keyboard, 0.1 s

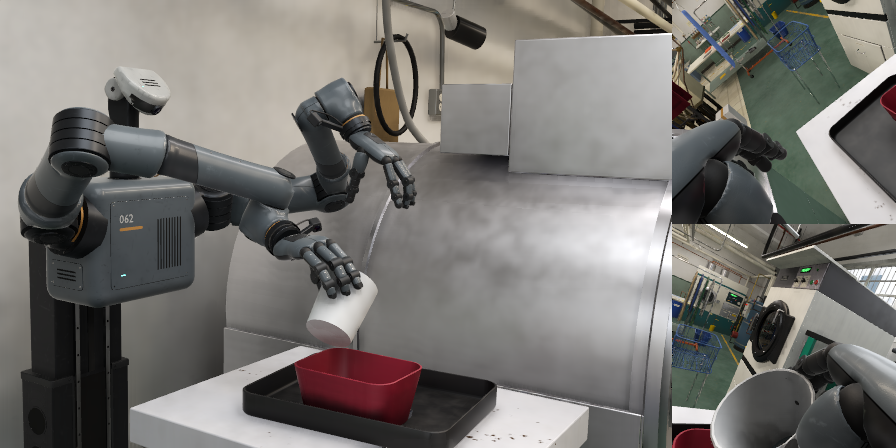R 12 269 1260, 47 81 -34, 31 -51 -80, 76, tips 16 3 124, 28 97 125, 6 94 125, -17 91 121. L 81 139 1547, 0 100 0, -83 0 55, 96, tips 17 13 122, 29 -106 123, 6 -107 125, -18 -107 121. Camera 470, 0 12 99, 100 -2 0

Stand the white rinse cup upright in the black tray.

R> a1 r1 w18 i3 e2 l2 x15
